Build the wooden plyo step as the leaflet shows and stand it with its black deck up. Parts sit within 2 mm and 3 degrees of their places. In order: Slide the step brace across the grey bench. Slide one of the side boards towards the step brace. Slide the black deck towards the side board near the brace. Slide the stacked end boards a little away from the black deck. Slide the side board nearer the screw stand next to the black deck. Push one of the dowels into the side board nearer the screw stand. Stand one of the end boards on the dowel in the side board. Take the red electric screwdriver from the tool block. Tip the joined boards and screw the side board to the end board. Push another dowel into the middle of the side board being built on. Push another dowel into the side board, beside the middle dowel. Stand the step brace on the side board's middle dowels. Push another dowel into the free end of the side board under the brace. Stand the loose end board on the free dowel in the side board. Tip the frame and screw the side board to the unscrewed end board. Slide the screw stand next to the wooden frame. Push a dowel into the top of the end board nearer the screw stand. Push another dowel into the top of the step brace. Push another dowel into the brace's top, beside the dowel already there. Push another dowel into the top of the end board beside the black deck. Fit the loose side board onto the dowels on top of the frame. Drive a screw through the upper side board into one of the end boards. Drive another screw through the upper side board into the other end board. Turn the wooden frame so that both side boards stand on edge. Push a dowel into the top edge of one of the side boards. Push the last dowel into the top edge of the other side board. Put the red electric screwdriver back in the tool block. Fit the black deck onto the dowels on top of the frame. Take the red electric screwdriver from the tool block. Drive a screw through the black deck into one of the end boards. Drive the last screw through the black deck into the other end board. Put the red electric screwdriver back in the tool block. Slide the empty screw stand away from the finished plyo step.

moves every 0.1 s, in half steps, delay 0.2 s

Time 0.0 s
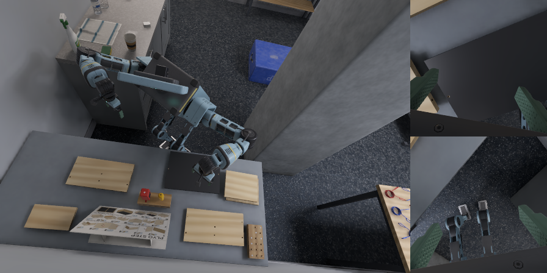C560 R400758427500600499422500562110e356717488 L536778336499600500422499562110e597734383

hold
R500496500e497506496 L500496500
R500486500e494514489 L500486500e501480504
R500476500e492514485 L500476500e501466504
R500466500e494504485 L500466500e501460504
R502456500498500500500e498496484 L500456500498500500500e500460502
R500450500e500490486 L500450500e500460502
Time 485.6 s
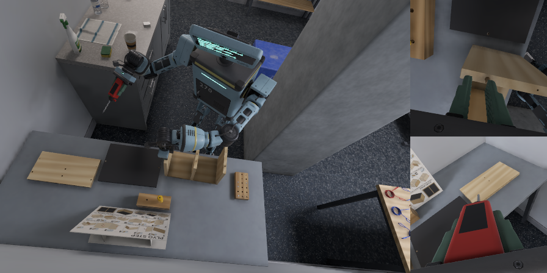C560 R406722433453557433418500558042e439754515 L483756358500600500512500599021e559706370

L500522500
L500526500
L500536500
L500546500
L500554500
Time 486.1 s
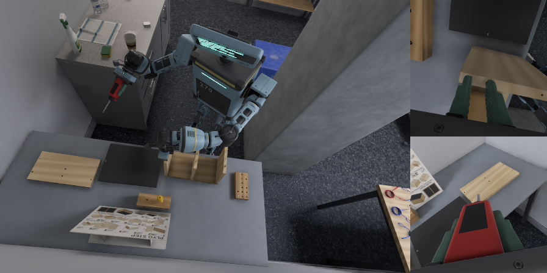C560 R406722434453557433418500558042e439754515 L483758358499600499512501599020e559707370

L501554497
L501550497
L499536498e503510497
L499520498e505502496
L499496498e505494496
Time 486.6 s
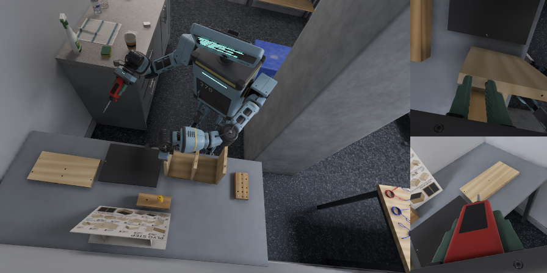C560 R406723434453557433418500558042e439754515 L483759358499600501512499599020e559707370

L499472498e504482499
L500454500
L503454501
L503478501
hold
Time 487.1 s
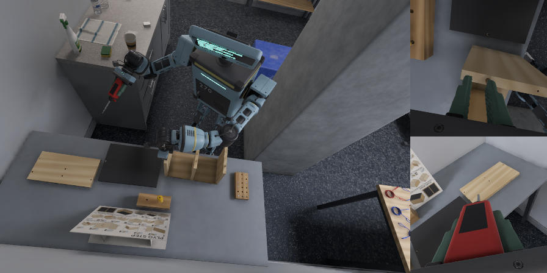C560 R406722433452557433418500558042e439754515 L483753358500600500512500599021e559703370

hold
hold
L500502500
Re490482527
Re481464549
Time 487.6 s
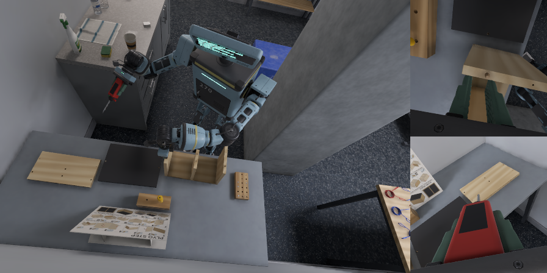C560 R406722433453557433418500558042e439754515 L483751358500600499512501599021e559703370

Re477456555
Re479452554
Re480448552
Re483444548
R502502499e486444543
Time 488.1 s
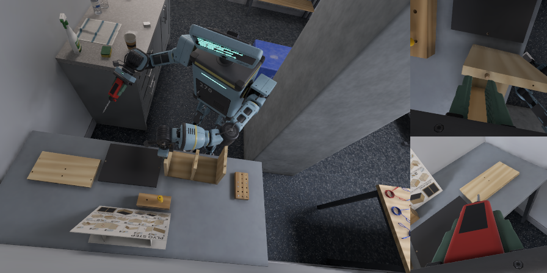C560 R406722433452557433419500558042e433742529 L482751358500600499512501599021e559702370

Re487440541
Re488438538
Re493450528
hold
hold
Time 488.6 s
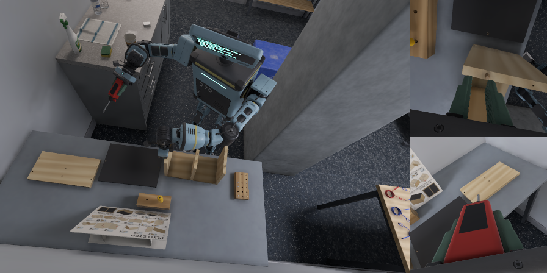C560 R406722433452557433419500558042e430726539 L483751358500600499512501599021e559703370

hold
R511494517505500496500
R524486536512498492500
R534478554519498489500
R537478561522500486500
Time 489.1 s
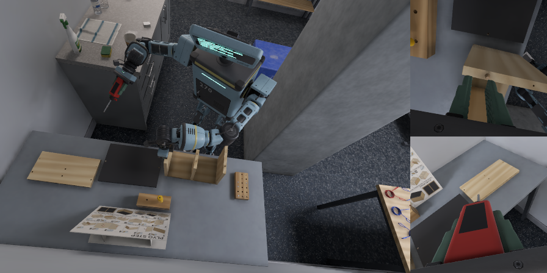C560 R407721436454560435418501558042e430724540 L482751358500600500512500599021e559703370

R532480552519500487500
R522486537514500491500
R511492519507500495500
hold
hold
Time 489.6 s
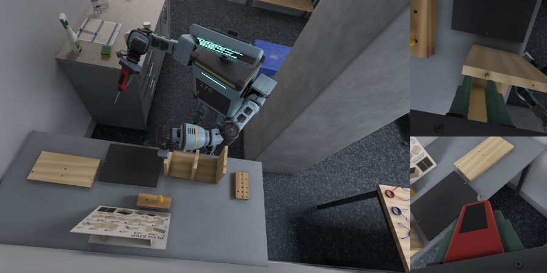C560 R415717449461574445418500557042e430713547 L483751358500600499512501599021e559703370

hold
hold
B503499495
B508498487
B514496477
R497502499502500499500 B520495468
